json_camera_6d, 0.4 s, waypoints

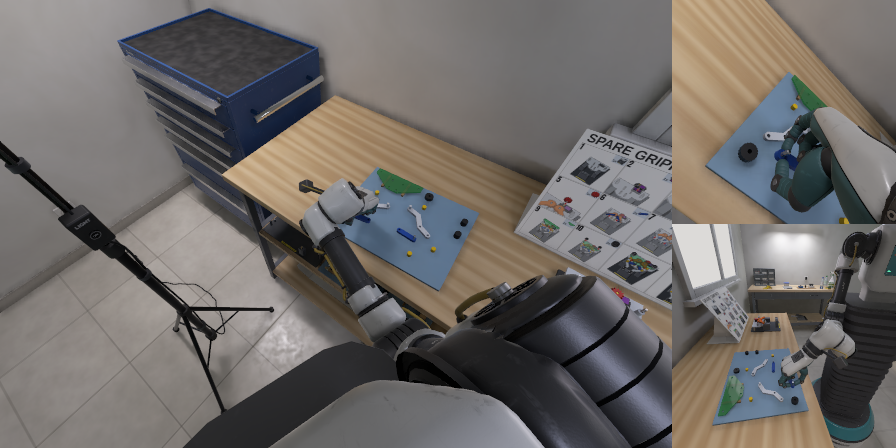R 52 -19 816, 2 57 82, 47 -73 49, 2, tips 18 34 106, 20 59 108, 6 44 63, -9 41 57, -21 41 52. Base. Head -31 53. Camera 1494, 0 -60 -80
{"arm": {"position": [0.052, -0.019, 0.816], "rotation": [-0.884, -0.374, 0.280, 0.467, -0.734, 0.493], "gripper": 0.002, "thumb": [0.018, 0.034, 0.106], "index": [0.020, 0.059, 0.108], "middle": [0.006, 0.044, 0.063], "ring": [-0.009, 0.041, 0.057], "little": [-0.021, 0.041, 0.052]}, "base": [0.000, 0.000, 0.000], "head": [-0.548, 0.922]}

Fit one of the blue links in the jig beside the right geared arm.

{"arm": {"position": [0.051, -0.020, 0.816], "rotation": [-0.884, -0.374, 0.280, 0.467, -0.734, 0.493], "gripper": 0.000, "thumb": [0.019, 0.043, 0.102], "index": [0.020, 0.050, 0.103], "middle": [0.006, 0.045, 0.062], "ring": [-0.010, 0.042, 0.056], "little": [-0.021, 0.042, 0.051]}, "base": [-0.003, -0.002, -0.025], "head": [-0.547, 0.922]}
